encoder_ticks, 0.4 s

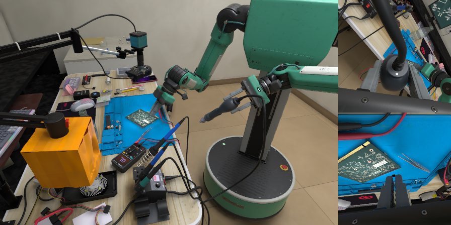R joints -5 20 6 128 1 -91 34, 489 -418 67, 53 -33 -78, 54 84 1, 4. L joints 91 20 -115 134 5 -63 -37, 444 -86 205, 60 -65 -46, -28 -72 63, 44. Torso joints 615. Camera 1113 81 626, -69 -45 -57, -54 84 0
1988,2278,2122,3503,2056,1015,2440,4,3084,2280,740,3571,2110,1327,1630,44,615

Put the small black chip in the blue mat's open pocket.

2177,2217,2044,3321,1920,974,2518,0,3084,2281,740,3572,2108,1326,1630,34,615
